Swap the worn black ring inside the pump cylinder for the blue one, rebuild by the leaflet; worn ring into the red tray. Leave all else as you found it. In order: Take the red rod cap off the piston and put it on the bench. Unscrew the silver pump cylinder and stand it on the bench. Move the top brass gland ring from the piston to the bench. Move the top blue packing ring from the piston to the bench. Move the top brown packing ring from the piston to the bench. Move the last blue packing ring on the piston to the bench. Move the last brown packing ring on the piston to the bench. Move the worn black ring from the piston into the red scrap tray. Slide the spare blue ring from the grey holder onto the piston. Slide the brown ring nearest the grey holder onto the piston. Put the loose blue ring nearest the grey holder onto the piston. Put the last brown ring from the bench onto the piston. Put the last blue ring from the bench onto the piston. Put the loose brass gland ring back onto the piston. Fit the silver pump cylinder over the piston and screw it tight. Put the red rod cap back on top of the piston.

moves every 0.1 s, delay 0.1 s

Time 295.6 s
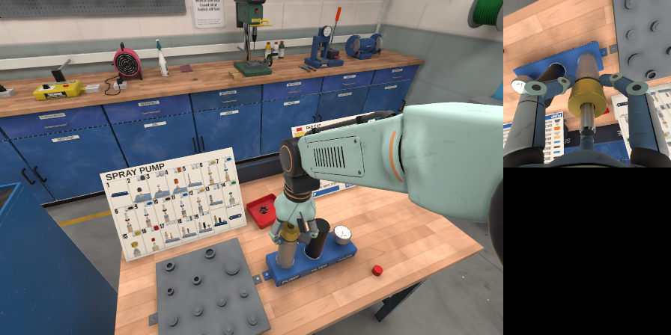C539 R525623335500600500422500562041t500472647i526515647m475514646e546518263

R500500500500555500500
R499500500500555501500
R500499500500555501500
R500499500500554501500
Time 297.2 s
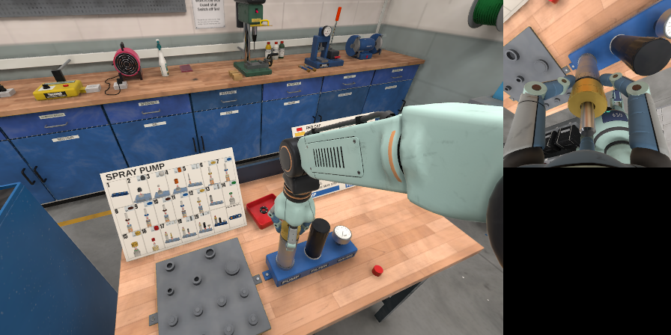C539 R525623335500600500566500424041t500472647i526515647m475514646e546518263

Rt500499500i501501500m499500500
R500499499t500497500i503502500m498502500
R500500499500500500500t500495500i504502500m496503500
R500500500t500491500i507504500m493505500
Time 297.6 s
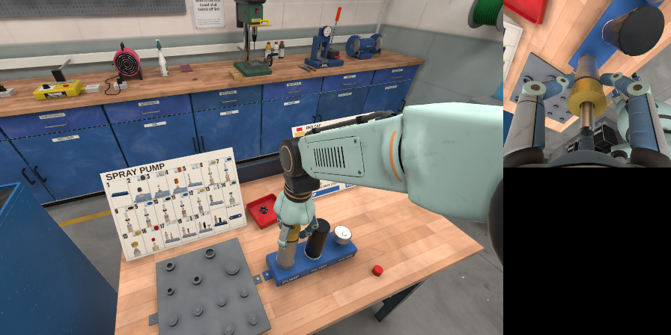C539 R525623335500600500550500413046t500469647i528516647m473515646e546518263

Ri504503500m495503500
Rt500496499
hold
Rt500501500
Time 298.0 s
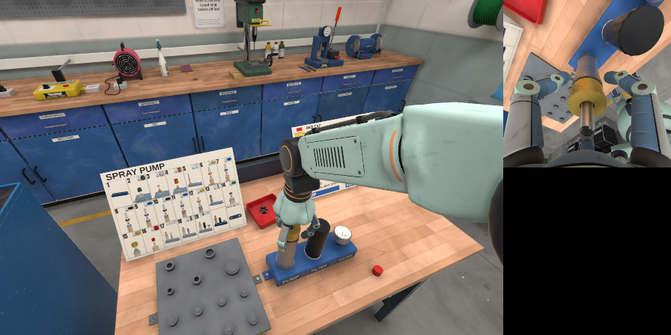C539 R525623335500600500550500413059t500462646i533519647m468519646e546518263

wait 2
R500500500500477500500
R500500500500454500500
R500500500500446499500
R500500500500445499500
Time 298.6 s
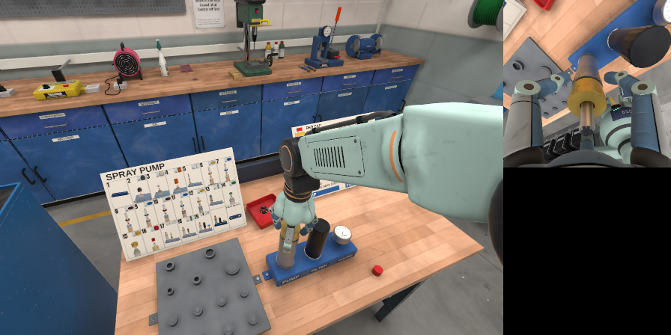C539 R525623335500600500582500443059t500463647i533519647m468519646e546518263

R500500500500446500500
R500500500500446500500
R500500500500445500500
R500500500500444500500
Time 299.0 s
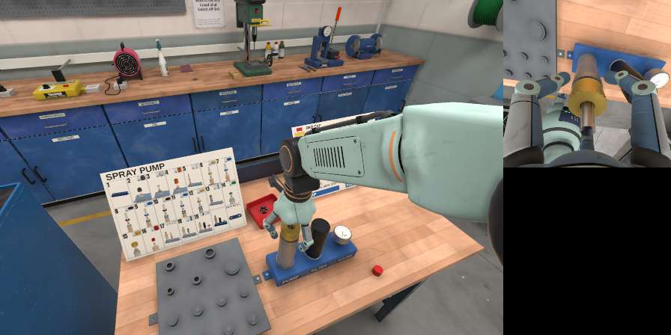C539 R525623335500600500594500533059t500463647i533519647m468519646e546518263

R500500500500445499500
R500500500500445499500
R500500500500445500500
R500500500500445500500
